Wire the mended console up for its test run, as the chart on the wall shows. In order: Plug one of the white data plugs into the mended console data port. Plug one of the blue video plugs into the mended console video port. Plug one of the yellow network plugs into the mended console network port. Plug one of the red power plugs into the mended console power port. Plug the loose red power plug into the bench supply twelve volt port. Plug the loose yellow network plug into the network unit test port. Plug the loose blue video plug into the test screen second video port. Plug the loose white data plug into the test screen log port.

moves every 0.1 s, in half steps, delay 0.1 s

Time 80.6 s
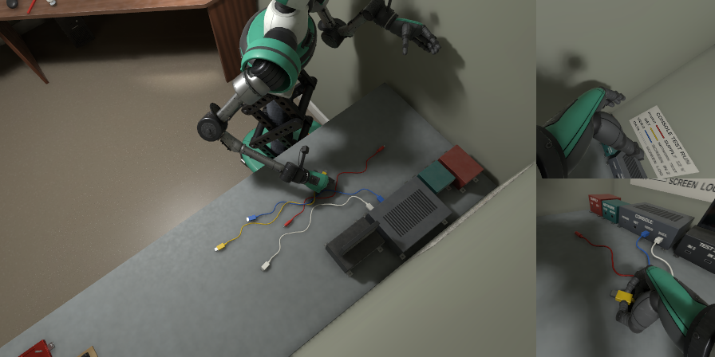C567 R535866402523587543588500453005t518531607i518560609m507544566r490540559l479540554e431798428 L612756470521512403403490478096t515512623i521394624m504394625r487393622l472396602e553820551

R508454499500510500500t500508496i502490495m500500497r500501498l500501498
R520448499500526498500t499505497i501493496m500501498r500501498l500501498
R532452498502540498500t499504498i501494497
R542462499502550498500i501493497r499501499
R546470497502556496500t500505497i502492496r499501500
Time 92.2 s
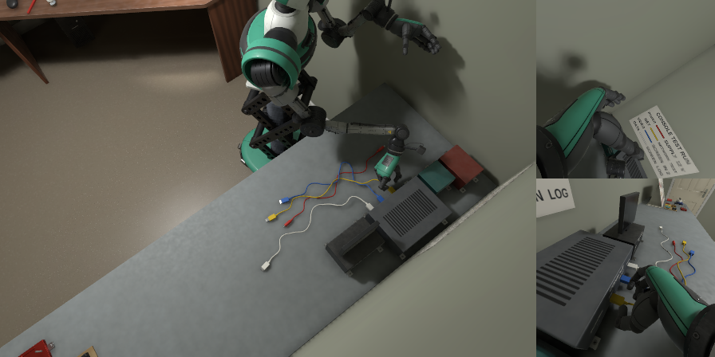C567 R599850388529588462424497435019t517523606i517571607m507544572r490540562l479539557e520818440 L613756470521512403403490478096t515512623i521394624m504394625r487393622l472396602e553820551

R485470539502446500500m500500501r500500502l500500502e423532487
R487478539500444500500r500500502e421526481
R487482539500444498500r500500502e424518469
R487488539502442498500e424514465
R487494541502442500500e426508469
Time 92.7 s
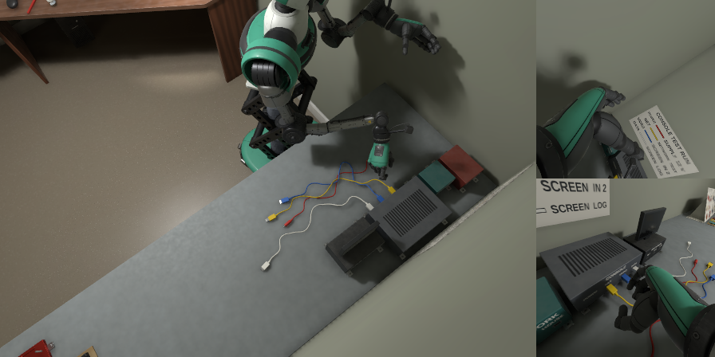C567 R596844398542588478459497409019t517523606i517571607m507544574r490540565l479539560e504824436 L612756470520512403403490478096t515512623i521394624m504394625r487393622l472396602e553820551

R489500543502442500500e428502471
R487506545502442498500
R485514545502442498500
R485520547502444498500
R485524549502444498500
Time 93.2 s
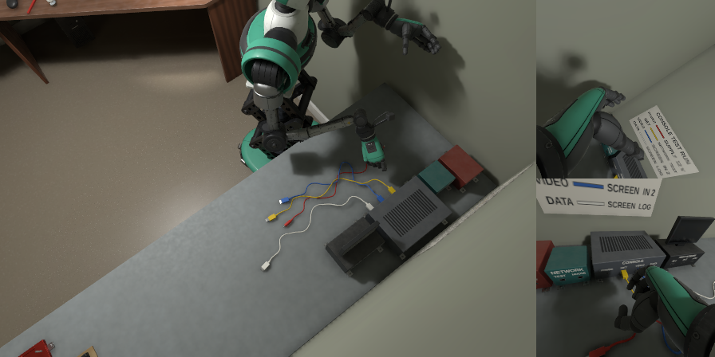C567 R593845410547588504510499400019t517523606i517571607m507544574r490540565l479539560e485824428 L613756470521512403403490478096t515512623i521394624m504394625r487393622l472396602e553820551

R485526549502444498500e443476456
R487526545502448498500e453472453
R490522535502458498500
R492516524502470500500
R497508512502482500500
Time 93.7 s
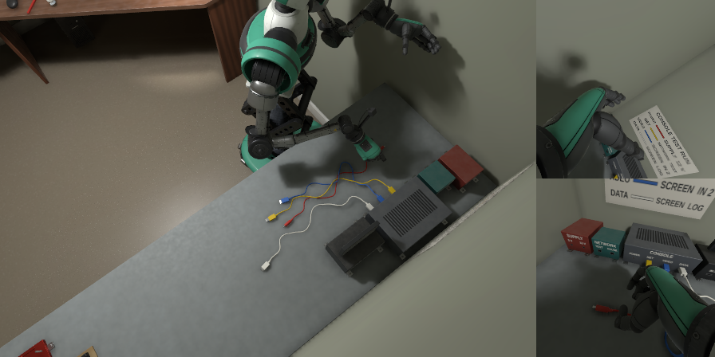C567 R590851424540588527556500417019t517523606i517571607m507544574r490540565l479539560e472818417 L612756470521512403403490478096t515512623i521394624m504394625r487393622l472396602e553820551

hold
hold
hold
hold
R507512509
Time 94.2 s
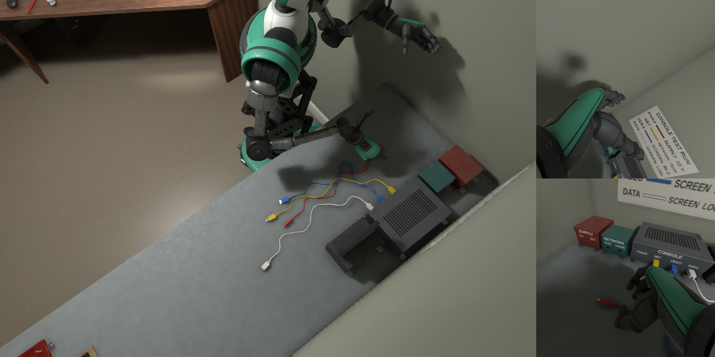C567 R589852425539587530560501420019t517523606i517571607m507544574r490540565l479539560e471817416 L613756470521512403403490478096t515512623i521394624m504394625r487393622l472396602e553820551

R519522517498500500500
R528532526
R532534528
R526536524500498498500
R517532515
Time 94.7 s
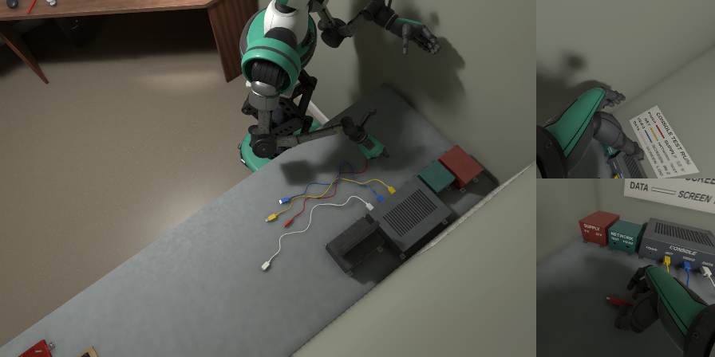C567 R595859430539588529560500420019t517523606i517571607m507544574r490540565l479539560e476821421 L613756470521512403403490478096t515512623i521394624m504394625r487393622l472396602e553820551

R508530507
R504528504
R502524502
R500516500
R500508500
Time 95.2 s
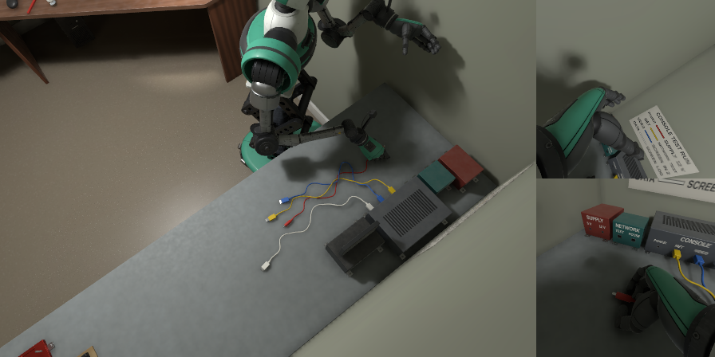C567 R597867431539587529561499421019t517523606i517571607m507544574r490540565l479539560e478822425 L613756470521512403403490478096t515512623i521394624m504394625r487393622l472396602e553820551

hold
hold
Rt500500501
Rt500504501i500495501
Ri500495500
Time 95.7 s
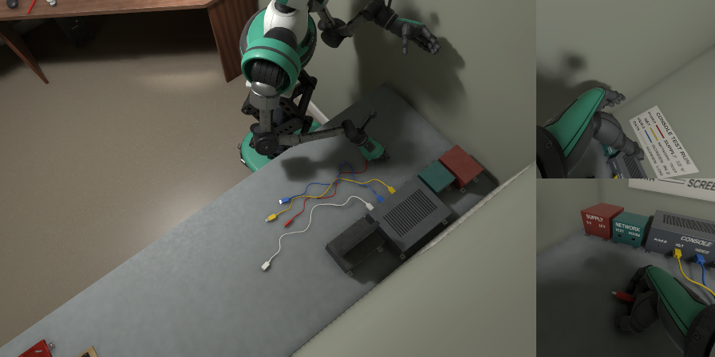C567 R597867431539587529561499421018t517524606i517570608m507544574r490540565l479539560e478822425 L612756470521512403403490478096t515512623i521394624m504394625r487393622l472396602e553820551

Rt501504500i501495500
Rt500503500i501495500
Ri501495500
Rt499502500i500495500
Rt499503500i500495500
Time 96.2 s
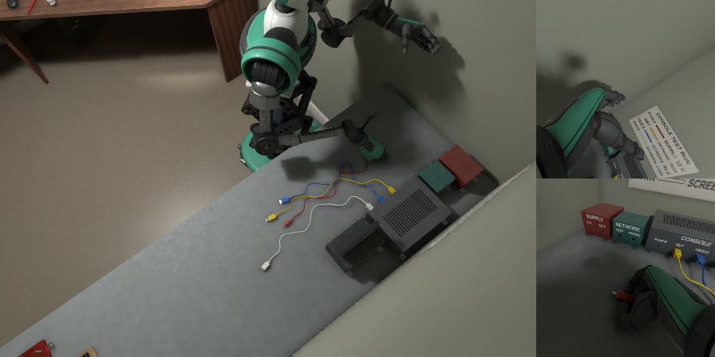C567 R597867431539587529561499421009t518528606i518561608m507544574r490540565l479539560e478822425 L612756470521512403403490478096t515512623i521394624m504394625r487393622l472396602e553820551

Rt500504500i501495500
Rt500504500i501495500
Rt500504500i501495500
Rt500502500i500499500
Rt500504498i500496497l500500499
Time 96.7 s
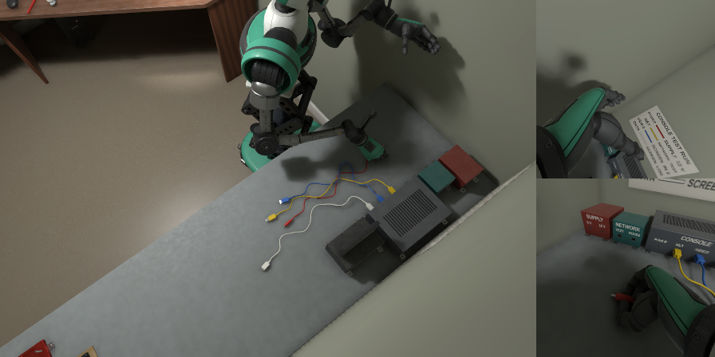C567 R597867431539587529561499421003t518532607i519556609m507544574r490540565l479539560e478822425 L612756470521512403403490478096t515512623i521394624m504394625r487393622l472396602e553820551

Rt500508496i501492495m500500497r500500497l500500497
Rt500510495i502490494l501500497
Ri502490495m500500497r500500497
Rm500500497r500500497l501501498
Rm500500497l501500498
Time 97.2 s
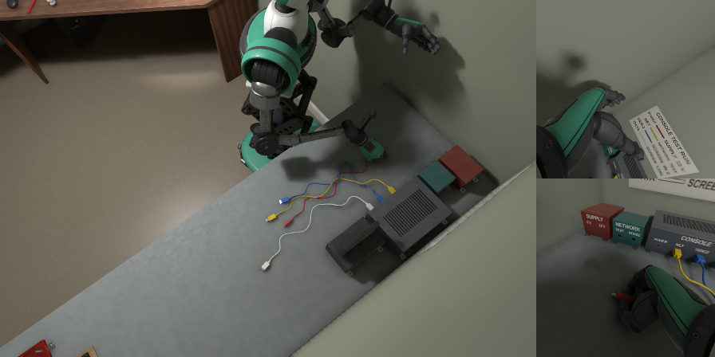C567 R597867431539587529561499421001t518534606i519556608m507544570r490540562l479540556e478822425 L612756470521512403403490478096t515512623i521394624m504394625r487393622l472396602e553820551

Rm500500497r500500497l500500498
Rm500500497r500500497l500500498
R500490500
R500470500m500500497r499501498l500501498
R500450494502510500500t500507496i501491495l500501498e504500494
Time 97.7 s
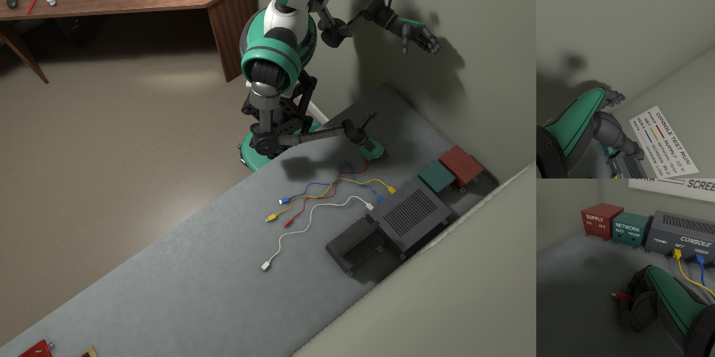C567 R597865431539587529561500421001t518534606i519556608m507544565r490540558l479540553e478822424 L613756470521512403403490478096t515512623i521394624m504394625r487393622l472396602e553820551

R503444486504526498500t500504498i501494497m500501498e509508513
R503450478506542496500r500501499l500501499e514516535
R506460474508552497500i501493497m500501499l500501499
R506466472510556497500t500506497i501492496r500502499
R506470472510558495500i502491495e537514551
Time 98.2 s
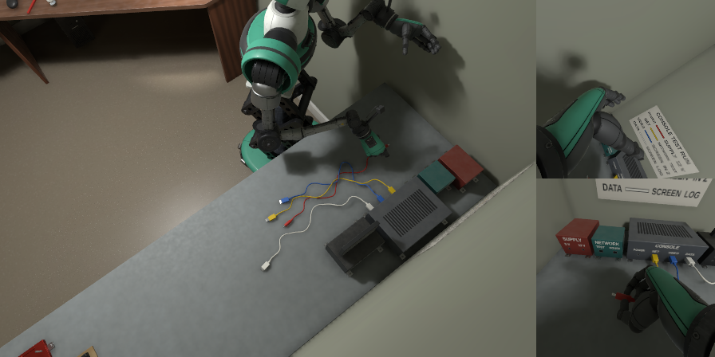C567 R598853425550585518529504404002t518534606i518556609m507545563r490542556l478542551e483826433 L613756470521512403403490478096t515512623i521394624m504394625r487393622l472396602e553820551

R506474474508558495500t501508496e544504527
R508476472508558497500t501509495i502490494e552498503
R508482472510558499500e559494492
R506492472510558501500e561490488
R506504472510556503500e563488490
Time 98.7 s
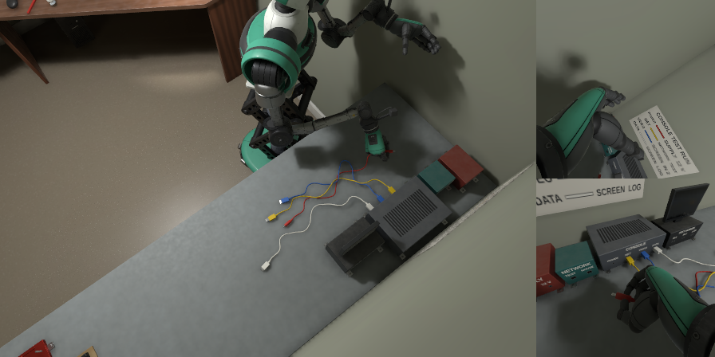C567 R600848417557582497477512403001t518534606i519556608m507545563r490543556l478542551e496825435 L613756470521512403403490478096t515512623i521394624m504394625r487393622l472396602e553820551

R506512472510556503500e562488506
R504522472512556505500e561490524
R504526472512556505500e560488532
R506534470512554505500t501507496e562486530
R510538469510550505500t500508495e563480522
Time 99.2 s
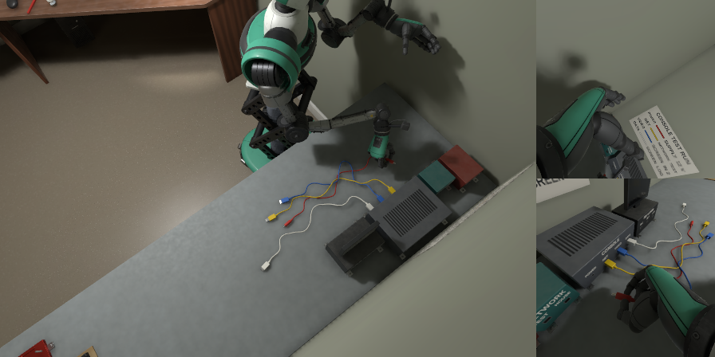C567 R601854409548585478434519428001t518534606i519556608m507545563r490543556l478542551e511822440 L613756470521512403403490478096t515512623i521394624m504394625r487393622l472396602e553820551

R514536469508540505500
R518532471504528502500
R513524479502516500500
hold
Rt501507496i502491495
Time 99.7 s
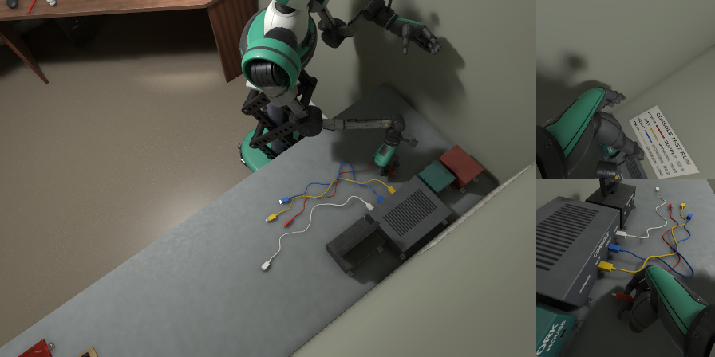C567 R604861403541587471419520446001t518534606i519556608m507545563r490543556l478542551e521818441 L613756470521512403403490478096t515512623i521394624m504394625r487393622l472396602e553820551

Rt500504498i501494497
Rt500503498
hold
hold
hold
R511500487
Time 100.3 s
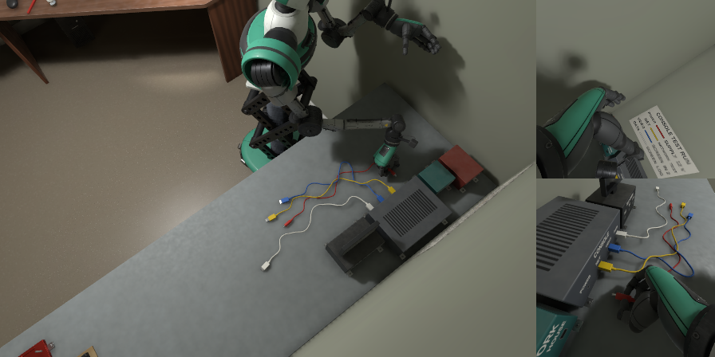C567 R604861403541587471419520445002t518534606i518556609m507545563r490543556l478542551e521818441 L613756470521512403403490478096t515512623i521394624m504394625r487393622l472396602e553820551

R522500475502500500500
R526500468502502500500
R524500470
R520498473m500500501
R515498479
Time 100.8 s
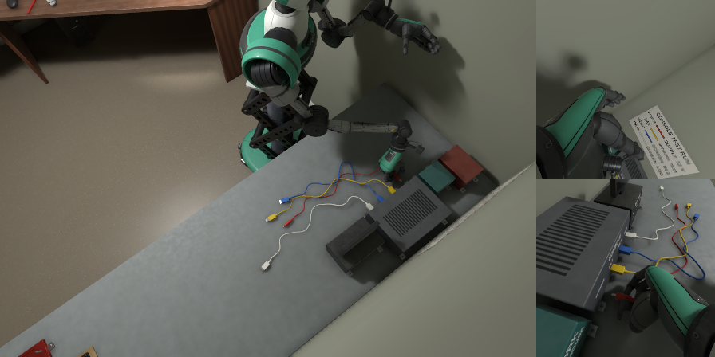C567 R609861396541587472418521446002t518534606i518556609m507545563r490543556l478542551e528813438 L613756470521512403403490478096t515512623i521394624m504394625r487393622l472396602e553820551

R509498489
hold
hold
hold
hold
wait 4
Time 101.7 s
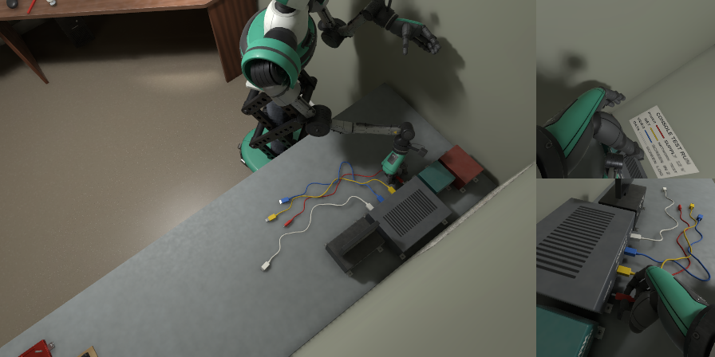C567 R610861394541587472418521446002t518534606i518556609m507545564r490543556l478542551e529812438 L613756470521512403403490478096t515512623i521394624m504394625r487393622l472396602e553820551

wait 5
R500500496
R500500494
R503500492
R505500492
R507498492
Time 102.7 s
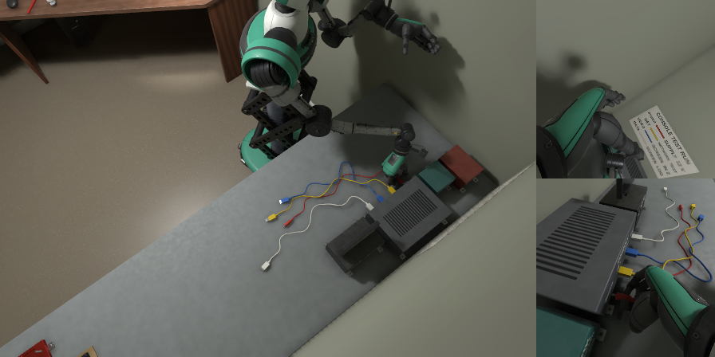C567 R611861393541587472418521446002t518534606i518556609m507545564r490543556l478542551e530811437 L613756470521512403403490478096t515512623i521394624m504394625r487393622l472396602e553820551

R507498492
hold
Rt500505497i501492496m500500499
Rt501506497i502491496
Rt501507497i502490495
Rt501508496i502489494
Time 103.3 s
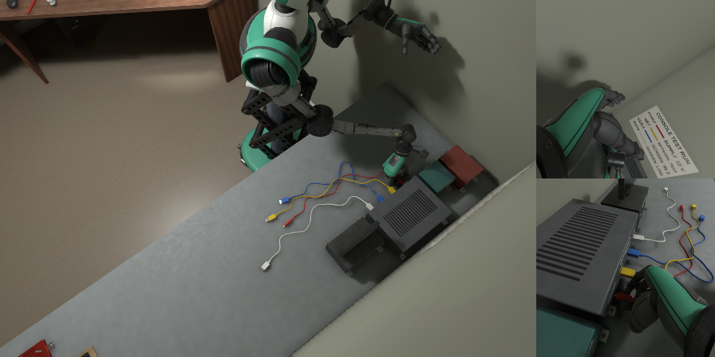C567 R611861392541587472418521446001t518534606i519556609m507545563r490543556l478542551e530810437 L612756470521512403403490478096t515512623i521394624m504394625r487393622l472396602e553820551

Rt501509496
Rt501512494i503487492
R504498498t503519488i505480486m500500501r500500501l500500501
R506498496t504524484i506476482
R508496495r500501500
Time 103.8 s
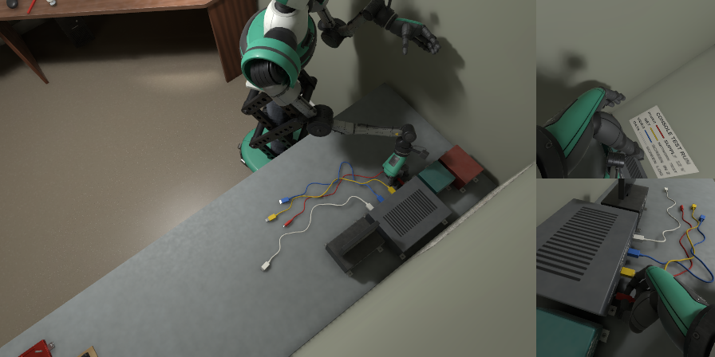C567 R611861392541587472418521446001t518534606i519556608m507545563r490543557l478542552e531810437 L612756470521512403403490478096t515512623i521394624m504394625r487393622l472396602e553820551

R511496491m500500499l501500499
R511496491t503524484i506476481
Ri506475481
hold
R508496495
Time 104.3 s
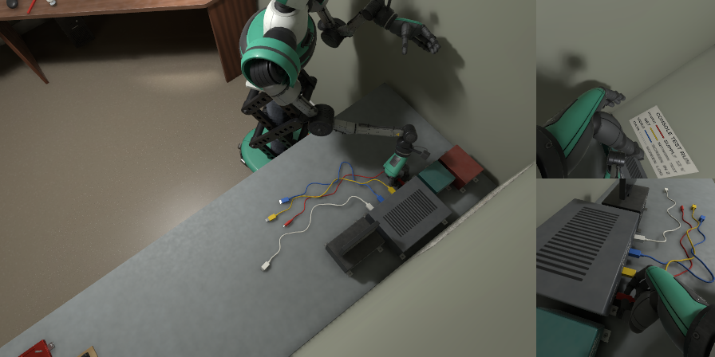C567 R612861392540587472418521446000t517535606i518556609m507545563r490544556l478542551e532809437 L612756471521512403403490478096t515512623i521394624m504394625r487393622l472396602e553820551

hold
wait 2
R511494493
R515494489
R519494485
R521494483
